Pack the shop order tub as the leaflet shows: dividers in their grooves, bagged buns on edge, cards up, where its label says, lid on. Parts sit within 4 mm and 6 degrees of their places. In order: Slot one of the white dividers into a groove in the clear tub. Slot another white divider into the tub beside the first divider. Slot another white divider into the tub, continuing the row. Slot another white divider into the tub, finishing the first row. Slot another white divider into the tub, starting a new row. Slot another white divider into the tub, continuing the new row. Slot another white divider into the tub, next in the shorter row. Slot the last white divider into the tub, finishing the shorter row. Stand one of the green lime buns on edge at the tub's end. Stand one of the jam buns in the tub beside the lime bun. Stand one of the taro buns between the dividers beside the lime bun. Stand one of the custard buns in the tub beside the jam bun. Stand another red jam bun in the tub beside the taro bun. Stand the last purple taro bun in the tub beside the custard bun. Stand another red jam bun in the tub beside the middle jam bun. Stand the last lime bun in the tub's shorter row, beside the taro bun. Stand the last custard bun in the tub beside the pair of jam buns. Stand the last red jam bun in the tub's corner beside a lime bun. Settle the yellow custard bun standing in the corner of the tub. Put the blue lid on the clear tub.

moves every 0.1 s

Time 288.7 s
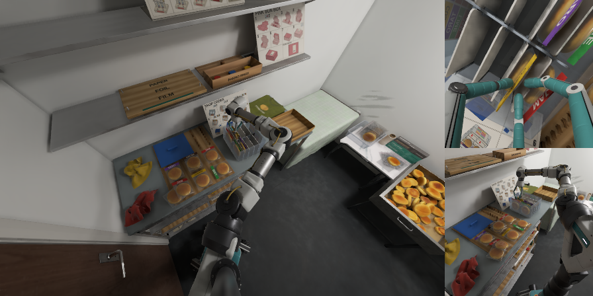C556 R524728443496600508412500453020t500483700i514508699m486508700e567640354 E432556

R500483498
R500480498
R501482498
hold
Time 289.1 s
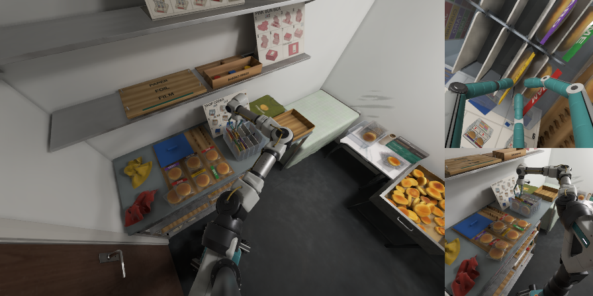C556 R524723442496600508412500453020t500483700i514508699m486508700e568641353 E432556

hold
hold
hold
hold
R501502499501502500500
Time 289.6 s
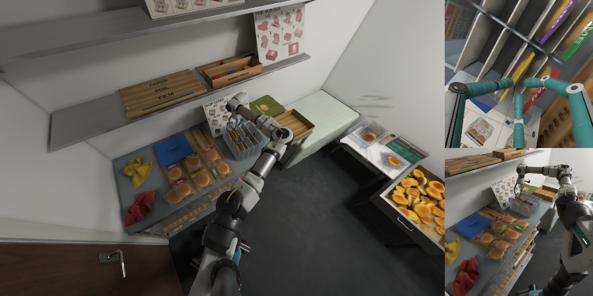C556 R524722442496600508412500453020t500483700i514508699m486508700e568640353 E432556

R502506500501504500500
R503511500500505500500
R502515500500504500500
R501517500
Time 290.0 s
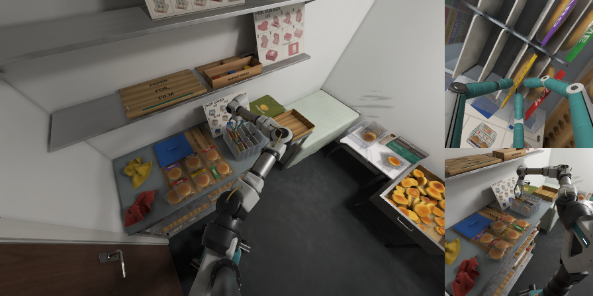C556 R525725443497600508410500457020t500483700i514508699m486508700e568641353 E432556

R500516500
R500510499
hold
hold
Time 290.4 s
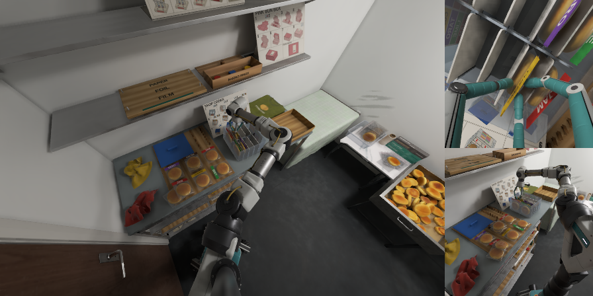C556 R525730443497600508409500458020t500483700i514508699m486508700e567641354 E432556

hold
R499499499t500503500i498499500m503499500
Rt500505500i496498500m505498500
Rt500505500
Rt500505500i496498500m504497500
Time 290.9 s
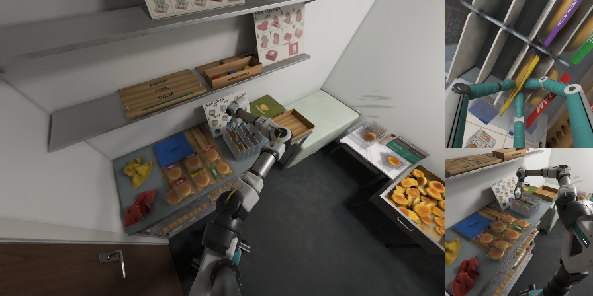C556 R525730443497600508409500458011t500488700i511506699m490506700e567641354 E432556

Rt500503499i497498499m504497499
Rt500503499i496498499m504497499
Ri499499500m501499500
Rt500503499i498498499m503499499
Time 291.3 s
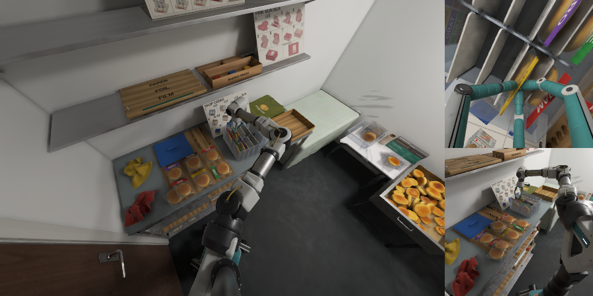C556 R525730443497600508409500458005t500491699i508505699m493504699e567641354 E432556

hold
hold
R500498498
R500496498
R500493499
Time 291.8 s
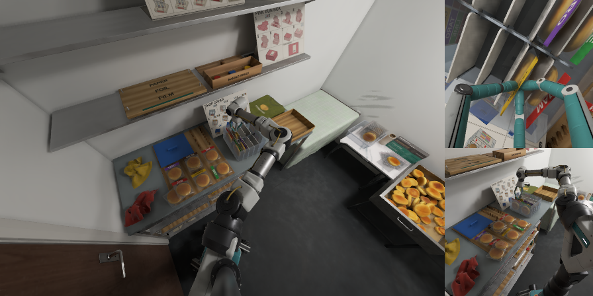C556 R525730443497600508409500458003t500491699i507504698m494504699e567641354 E432556

R500490499
R500489498500498500500
R500490498500496500500
R500491498500495500500
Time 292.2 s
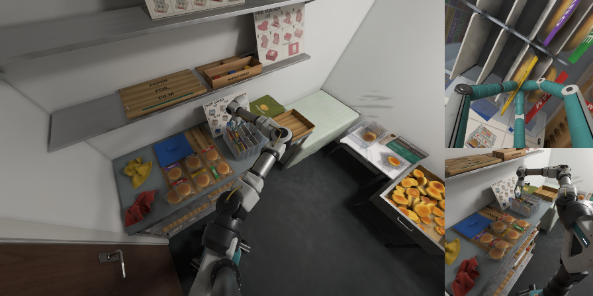C556 R525727443497600508410500456003t500491699i507504698m494504699e568641354 E432556

hold
hold
hold
R500498498
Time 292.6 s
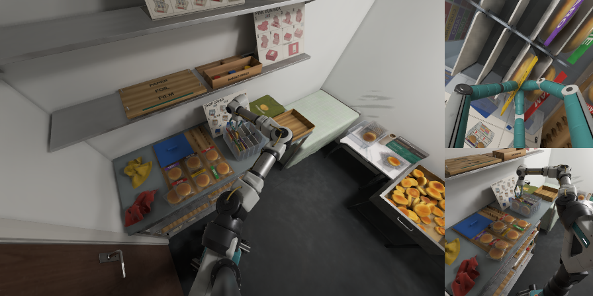C556 R525726443496600508411500454003t500491699i507504698m494504699e568641353 E432556

hold
hold
hold
R501501498500501500500
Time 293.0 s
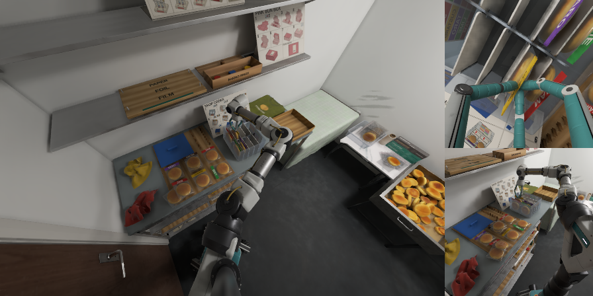C556 R525726443496600508411500454003t500491699i507504698m494504699e568641353 E432556

R501503498500502500500
R501505498
R499505498
R498504497
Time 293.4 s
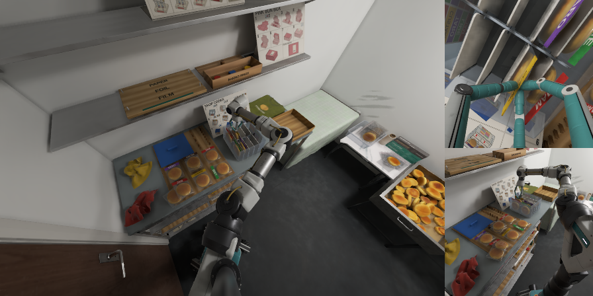C556 R525728443496600508411500455003t500491699i507504698m494504699e568641353 E432556

R497503497
R497502497t500502500
R498501497
hold
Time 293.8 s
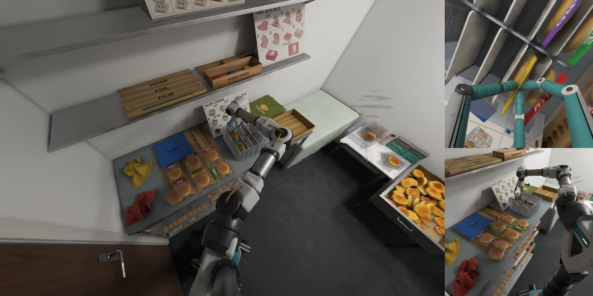C556 R524729443496600508411500455003t500492699i507504698m494504699e567641354 E432556

R499499498m501498499
Ri498499500
hold
hold
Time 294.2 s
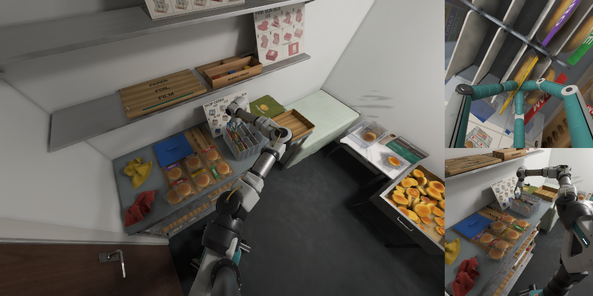C556 R524729442496600508411500455003t500491699i506505699m495504699e567641354 E432556

Rt500503499
hold
hold
hold
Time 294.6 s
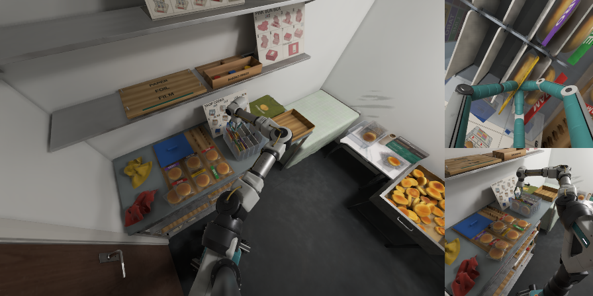C556 R524729442496600508411500455003t500492699i506505699m494504699e567641354 E432556

Rt500501500i500499500
Rt500497500i503501500m496501500
Rt500493500i507503500m493503501
Rt500493500i507503501m492504501
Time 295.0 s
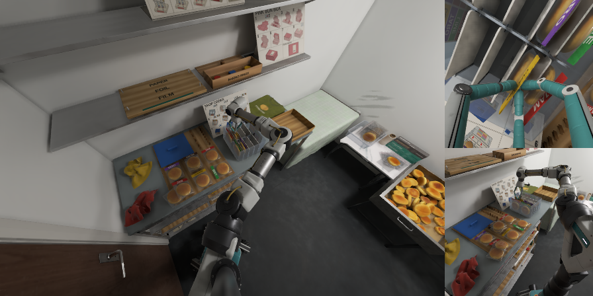C556 R524729442496600508411500455009t500488699i509506699m491505699e567641354 E432556

hold
hold
hold
hold
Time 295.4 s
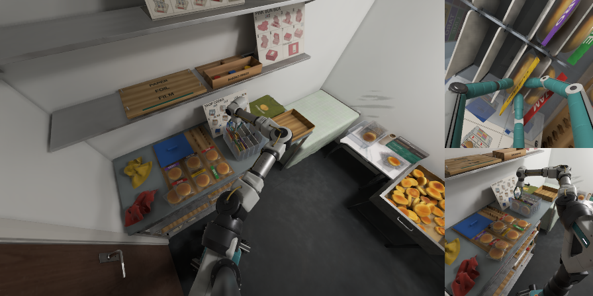C556 R524729442496600508411500455019t500484700i514508700m486508699e567641354 E432556

R500498498
R500496498
R500491498
R500486498
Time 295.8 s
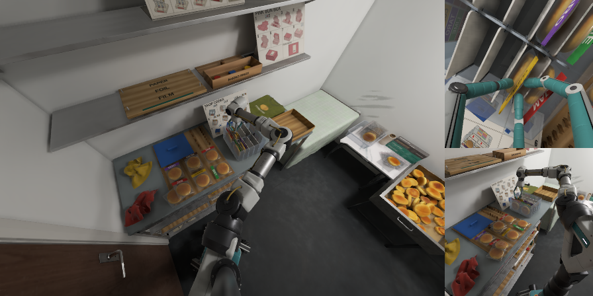C556 R524728442496600508411500455019t500484700i514508700m486508699e568641353 E432556

R501482498
R501480498
R501483498
hold
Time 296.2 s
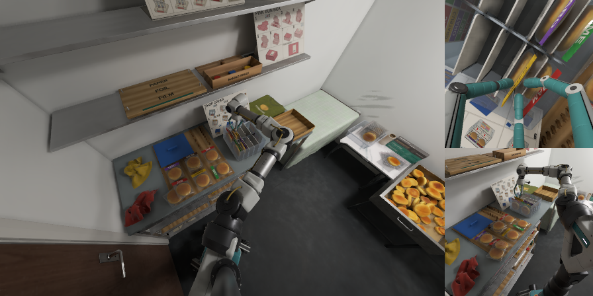C556 R524723442496600508411500455019t500484700i514508700m486508699e568640353 E432556

hold
hold
R499497498
R498488497500501500500t500494500i505503500m495503500
